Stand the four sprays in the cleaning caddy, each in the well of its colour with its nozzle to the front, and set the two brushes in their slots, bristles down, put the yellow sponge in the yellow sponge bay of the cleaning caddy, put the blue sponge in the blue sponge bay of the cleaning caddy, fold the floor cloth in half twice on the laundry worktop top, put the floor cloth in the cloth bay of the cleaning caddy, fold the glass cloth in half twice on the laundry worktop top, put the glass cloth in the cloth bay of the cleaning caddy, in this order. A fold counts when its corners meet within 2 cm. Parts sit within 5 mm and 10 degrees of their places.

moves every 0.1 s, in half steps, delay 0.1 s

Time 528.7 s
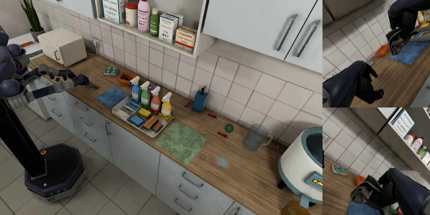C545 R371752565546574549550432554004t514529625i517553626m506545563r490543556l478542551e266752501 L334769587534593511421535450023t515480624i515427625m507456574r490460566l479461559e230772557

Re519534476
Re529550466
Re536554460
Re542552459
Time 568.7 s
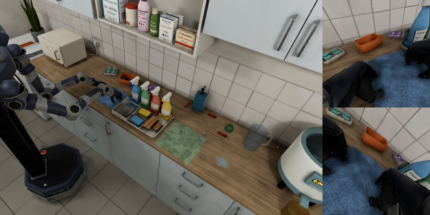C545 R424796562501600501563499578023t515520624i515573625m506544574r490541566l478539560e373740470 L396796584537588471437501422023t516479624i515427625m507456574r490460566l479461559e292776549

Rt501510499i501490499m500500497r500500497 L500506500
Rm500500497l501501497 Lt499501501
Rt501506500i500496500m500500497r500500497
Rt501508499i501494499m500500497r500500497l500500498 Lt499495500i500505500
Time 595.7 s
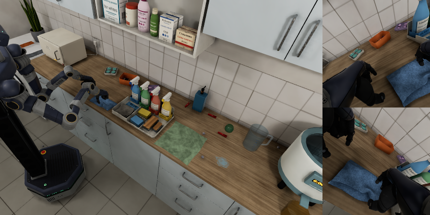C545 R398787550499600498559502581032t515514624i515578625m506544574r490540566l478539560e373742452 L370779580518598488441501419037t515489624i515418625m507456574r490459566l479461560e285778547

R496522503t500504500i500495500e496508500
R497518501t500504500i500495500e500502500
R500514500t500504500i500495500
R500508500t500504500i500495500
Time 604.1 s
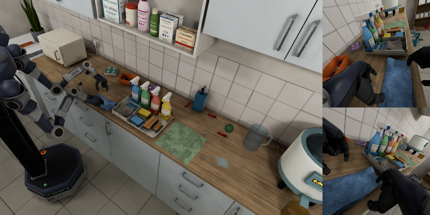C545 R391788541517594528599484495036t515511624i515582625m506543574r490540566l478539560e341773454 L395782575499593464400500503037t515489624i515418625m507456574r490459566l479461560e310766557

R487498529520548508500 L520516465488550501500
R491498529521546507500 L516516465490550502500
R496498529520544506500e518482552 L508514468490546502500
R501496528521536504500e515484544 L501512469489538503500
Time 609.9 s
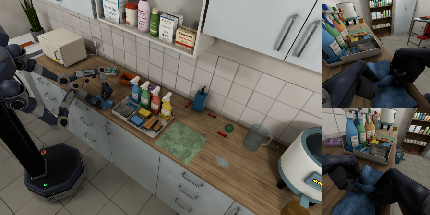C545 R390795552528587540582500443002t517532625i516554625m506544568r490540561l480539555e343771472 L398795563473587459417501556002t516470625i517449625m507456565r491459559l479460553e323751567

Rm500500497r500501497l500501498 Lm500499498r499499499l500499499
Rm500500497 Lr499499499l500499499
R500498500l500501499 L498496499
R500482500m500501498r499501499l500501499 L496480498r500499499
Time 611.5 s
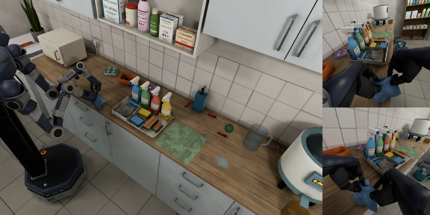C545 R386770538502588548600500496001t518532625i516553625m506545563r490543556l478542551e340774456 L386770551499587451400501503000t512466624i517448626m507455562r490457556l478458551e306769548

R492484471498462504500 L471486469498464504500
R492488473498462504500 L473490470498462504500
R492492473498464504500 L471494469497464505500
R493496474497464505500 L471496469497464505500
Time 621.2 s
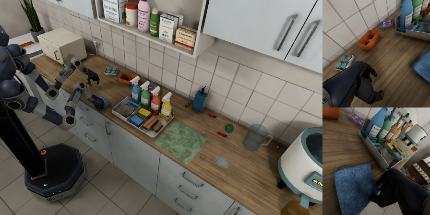C545 R394795537501600500599499486006t515531624i516560626m506544574r490540566l479539559e361758464 L373781595502597476418487444028t515483624i515424625m507457574r490460566l479461560e300772554

R497502496500514500500t501514495i502487495m500500497r500500497l501500497
R497500496500514500500t500511497i501490497m500500497r500500497
R497500496500510500500t500508498i500493498m500500497r500500497l501501498
R496500498498506499500t501505499i501496499m500500497r500500497l500500498
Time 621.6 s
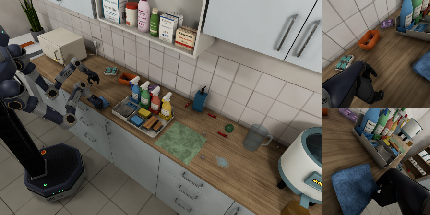C545 R394796537501600500597500476000t516537623i517552623m506544571r490540563l479539557e361758466 L373781595502597476418487444028t515483624i515424625m507457574r490460566l479461560e300772554

Rt500504499i500497499m500500497r500500497l500500498
R498502499500500500500t500502500i500499500m500500497l500500498
Rt500501500i500500501r500501498l500501499
Rt500500501i500501500r499502500
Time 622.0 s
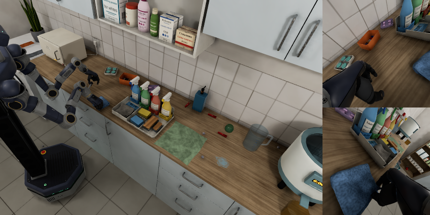C545 R393796537501600500596499473000t515537623i517553624m506544567r490540559l479540553e361758467 L373781595502597476418487444028t515483624i515424625m507457574r490460566l479461560e300772554

Ri500501500m500500502r499501501l500500501
R499500497i500501500m500500503r500500503l500500503
R499494497t500499500m500500504r500499503l500499503
R499492497m500500503r500500503
R498490499m500500503r500500502l501499502
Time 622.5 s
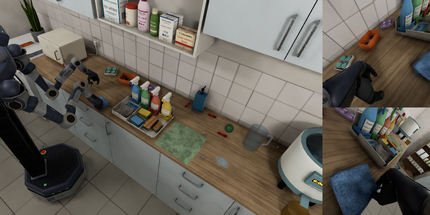C545 R393795536501600500596499473000t515536624i517555625m506544570r490541562l478540556e361758467 L373781595501597476418487444028t515483624i515424625m507457574r490460566l479461560e300772554

R496492498r500500502
R496494498
Rm500500501l500500501
Rr500500501
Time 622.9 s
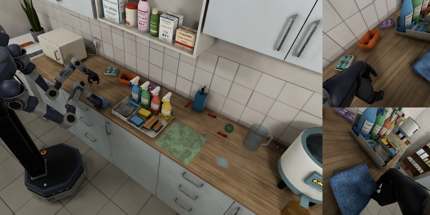C545 R393794536501600500596499473000t515536624i517555625m506544572r490540564l479539558e362757467 L373781595502597476418487444028t515483624i515424625m507457574r490460566l479461560e300772554

Rt500499500
Rm500500501
Ri499501500
R498498499t500495500i499506501l500500501
R498496499t500487501i499516502m500500501r500500501
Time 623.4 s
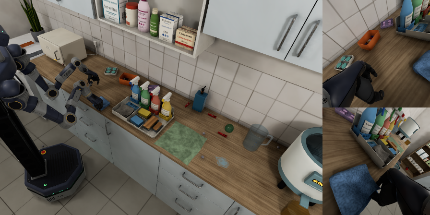C545 R393794536501600500596499473000t515534624i516555625m506544573r490540565l479539558e362757467 L373781595502597476418487444028t515483624i515424625m507457574r490460566l479461560e300772554

Rt500482501i499521501
R498496499t500485500i499518500
R498494499
R498492499
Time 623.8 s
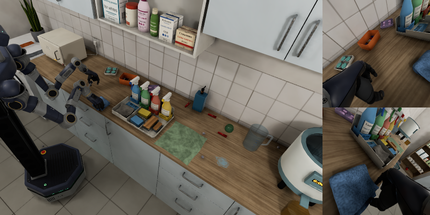C545 R393793536501600500596499473025t515519625i515574626m507544574r490540566l478539559e362757467 L373781595502597476418487444028t515483624i515424625m507457574r490460566l479461560e300772554

R497482496
R496470495500498500500
R493464492500486500500
R492464489500470500500e514488469
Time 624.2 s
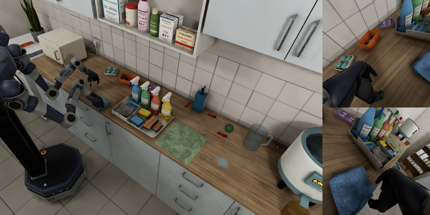C545 R393788536501600500597499475030t515515624i515579626m507544574r490540566l478539559e363756467 L373781595502597476418487444028t515483624i515424625m507457574r490460566l479461560e300772554

R493468487500460500500
R494474486500454500500
R492480489500460500500
R493486492500470500500
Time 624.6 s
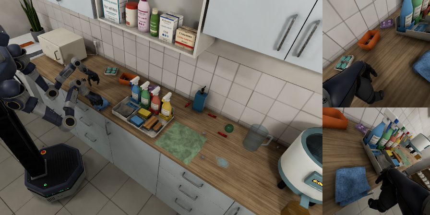C545 R392782533501600500600499505030t515515624i515579626m507544574r490540566l478539559e364755458 L373781595502597476418487444028t515483624i515424625m507457574r490460566l479461560e300772554

R496492495500484500500
hold
hold
hold
hold
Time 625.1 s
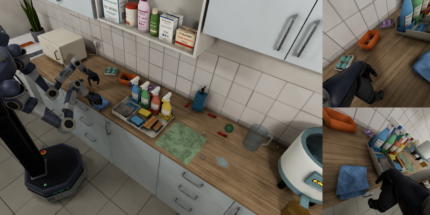C545 R391781533501600500599499515030t515515624i515579626m507544574r490540566l478539559e364755454 L373781595501597476418487444028t515483624i515424625m507457574r490460566l479461560e300772554

R499500497505490496500
R500502496512478490500e487508455
R499502493517468484500
R497500492520460479500
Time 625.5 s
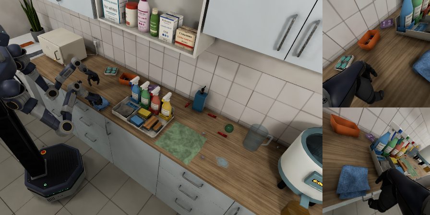C545 R392781532506600506596493526030t515515624i515579626m507544574r490540566l478539559e363756449 L373781595501597476418487444028t515483624i515424625m507457574r490460566l479461560e300772554

R497500492524456476500e450514411
R499502493524456476500
R499504493524456476500
R498504495523454478500
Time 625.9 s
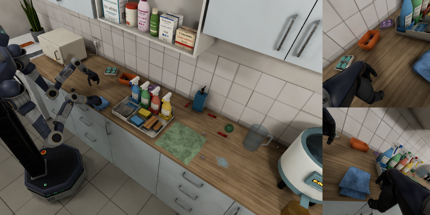C545 R392781532518595526580470553030t515515624i515579626m507544574r490540566l478539559e353759430 L373781595502597476418487444028t515483624i515424625m507457574r490460566l479461560e300772554

R501504494523454478500e485454425
R504504493523456478500
R505504491525456479500
R505504491525456477500
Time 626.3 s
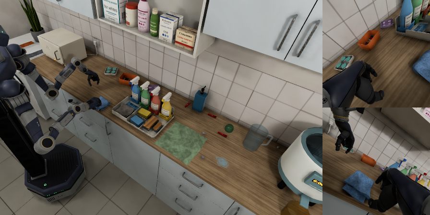C545 R393782531521585548551448569030t515515624i515579626m507544574r490540566l478539559e348751414 L373781595502597476418487444028t515483624i515424625m507457574r490460566l479461560e300772554

R506506492524456476500
R505510496520458479500
R506520505515470485500
R509532514509482491500
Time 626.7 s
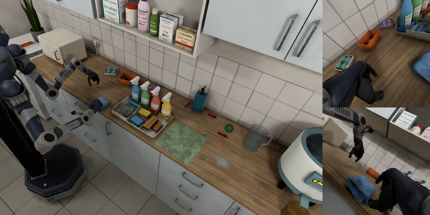C545 R394784530516573567519431570030t515515624i515579626m507544574r490540566l478539559e355738410 L373781595501597476418487444028t515483624i515424625m507457574r490460566l479461560e300772554

R508532520
R507526522503498499500
R504514522
R504504522500500500500
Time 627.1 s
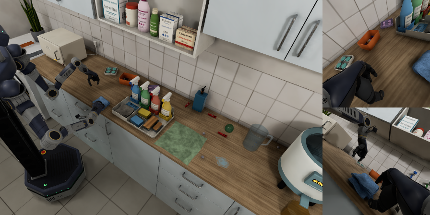C545 R396791535514570570514429569030t515515624i515579626m507544574r490540566l478539559e359741417 L373781595501597476418487444028t515483624i515424625m507457574r490460566l479461560e300772554

R503496520
R501492519
R499490515
R495488513
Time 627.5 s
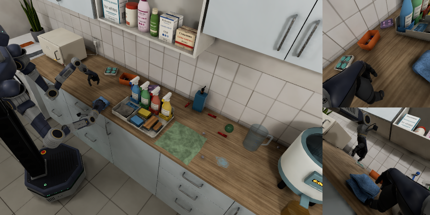C545 R397790539514570570514429569030t515515624i515579626m507544574r490540566l478539559e361742420 L373781595501597476418487444028t515483624i515424625m507457574r490460566l479461560e300772554

R493486514
R493486514
R493490514
R491492513
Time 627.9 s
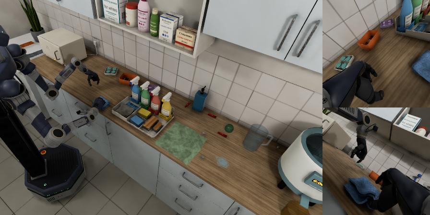C545 R396787542514570570514429569030t515515624i515579626m507544574r490540566l478539559e362742422 L373781595501597476418487444028t515483624i515424625m507457574r490460566l479461560e300772554

R493496510
hold
R498498499
hold
hold
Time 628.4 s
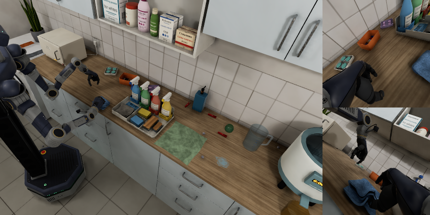C545 R396787544514570570514429569030t515515624i515579626m507544574r490540566l478539559e362743422 L373781595501597476418487444028t515483624i515424625m507457574r490460566l479461560e300772554

hold
R502498496
R504496493
R504492493
R500490496
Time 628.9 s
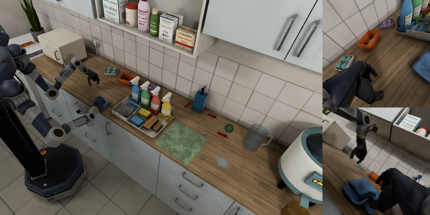C545 R396786543514570570514429569030t515515624i515579626m507544574r490540566l478539559e362742422 L373781595501597476418487444028t515483624i515424625m507457574r490460566l479461560e300772554

R496488498
R494488503
hold
R496496503
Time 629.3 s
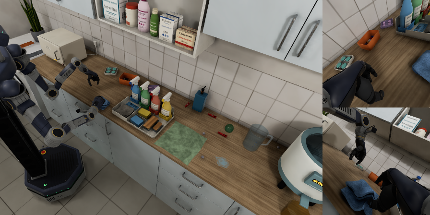C545 R396784543514570570514429569030t515515624i515579626m507544574r490540566l478539559e362741421 L373781595501597476418487444028t515483624i515424625m507457574r490460566l479461560e300772554

hold
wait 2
R498494499
R499490502
R498488504
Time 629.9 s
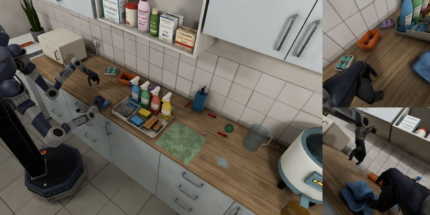C545 R396783543514570570514429569030t515515624i515579626m507544574r490540566l478539559e362740421 L373781595501597476418487444028t515483624i515424625m507457574r490460566l479461560e300772554

R495490506
R493492510
R492496511
R493498514
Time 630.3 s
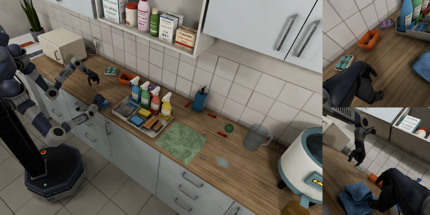C545 R396782545514570570514429569030t515515624i515579626m507544574r490540566l478539559e363740421 L373781595501597476418487444028t515483624i515424625m507457574r490460566l479461560e300772554

R494500512
R495500506
hold
hold
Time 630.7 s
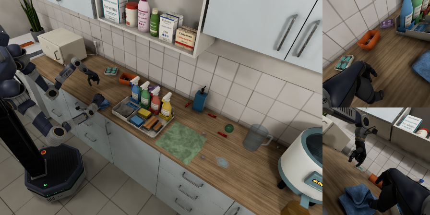C545 R395782547514570570514429569030t515515624i515579626m507544574r490540566l478539559e363741423 L373781595501597476418487444028t515483624i515424625m507457574r490460566l479461560e300772554

hold
R496500498500496500500t500506500i500494500
R498504495500492500500
R498506495500490500500i500493500
R497506494500490500500t500504500i500493499
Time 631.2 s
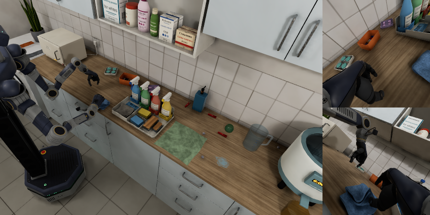C545 R395782546511570571511429569023t515520624i515574626m507544574r490540566l478539559e364739423 L373781595502597476418487444028t515483624i515424625m507457574r490460566l479461560e300772554

R497504494500492500500t500504500i500493499
R496502495500492500500i500494500
R497502496500490500500t500504500i500496500
R498504495498490499500t500504500i500496500
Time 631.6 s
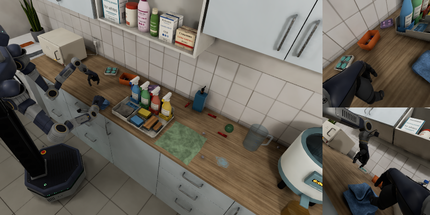C545 R394783545506570571506429570016t515524624i515566625m507544574r490540566l478539559e367736424 L373781595501597476418487444028t515483624i515424625m507457574r490460566l479461560e300772554

R498504495498490499500t500504500i500495500
R497504496500492500500t500504500i500495500
R497504496t500504500i501495500
R497504496t500504500i501495500
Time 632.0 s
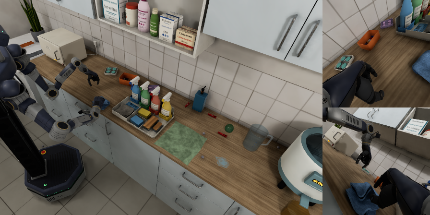C545 R394785544501570571502429570009t515528624i515561626m507544574r490540566l478539559e369733426 L373781595501597476418487444028t515483624i515424625m507457574r490460566l479461560e300772554

R497502496t500504500i501495500
R497502496t500505500i500495500
Rt500505500i500495500
R498500499t500505500i501495500
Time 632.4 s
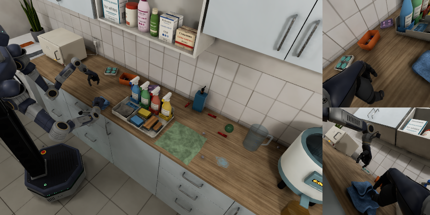C545 R394785543501570571502429570001t515533624i516556626m507544574r490540566l478539559e369733426 L373781595501597476418487444028t515483624i515424625m507457574r490460566l479461560e300772554

Rt500505500i501494499
Rt500505500i501494499
Rt500506499i501494498
Rt500508499
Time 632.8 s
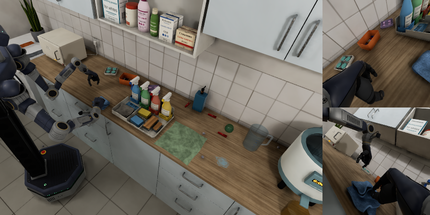C545 R394786543501570571502429570000t515536625i517553626m507544574r490540566l478539559e369733426 L373781595501597476418487444028t515483624i515424625m507457574r490460566l479461560e300772554

Rt500506498
Rt500513497i501491497m500500499r500500499l501500499
R497498501500498500500t501516496i502489496m500500497r500500498l501500498
R496496503498494499500t500508498i500497499m500500498
R497494505496488500500t500492499i499513501m500500501r500500501l500500501
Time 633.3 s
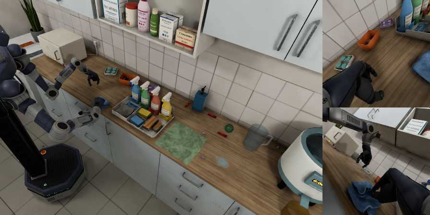C545 R394785543501570571501429570000t515537626i517551625m507544573r490541565l479539558e369733426 L373781595501597476418487444028t515483624i515424625m507457574r490460566l479461560e300772554

R499494506493482501500t500481499i498522501
R496496507491478500500t500480498i498524499m500500502
R496496507490478497500t500486499i499516499r500500501
R494496508488478498500t500495500i500506499
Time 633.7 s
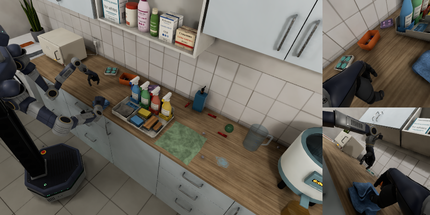C545 R394785544492573567492432573018t515523625i516570626m507544574r490540566l479539559e374726431 L373781595501597476418487444028t515483624i515424625m507457574r490460566l479461560e300772554

R494496508486478497500
R492496507487478495500i500499500
R489496508487478495500
R489498508487478495500
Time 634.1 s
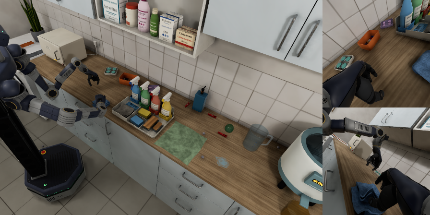C545 R392785545483580558478440577026t515518625i515576625m507544574r490540566l479539559e379718440 L373781595501597476418487444028t515483624i515424625m507457574r490460566l479461560e300772554

R492498507487478495500
R490498506488482496500
R494500503493490496500
hold
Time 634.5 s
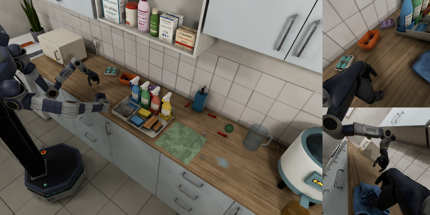C545 R390785546478586547464448578026t515518625i515575625m507544574r490540566l479539559e382712449 L373781595501597476418487444028t515483624i515424625m507457574r490460566l479461560e300772554

hold
R497502496496500498500t500505500i500496500
R498504495493500496500t500506500i500495500
R500506496493500496500t500506500i500495500
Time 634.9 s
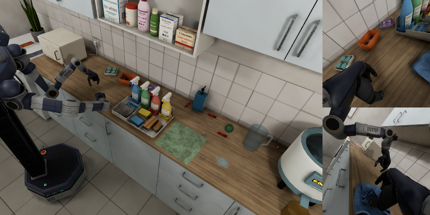C545 R390785546478587544462451578025t515519625i515574625m507544574r490540566l479539559e382711450 L373781595501597476418487444028t515483624i515424625m507457574r490460566l479461560e300772554

R499506497493500496500t500505500i500495500
R499504497491500495500t500505500i500495500
R500502496491500495500t500505500i500495500
R500500496493500496500t500505500i500495500
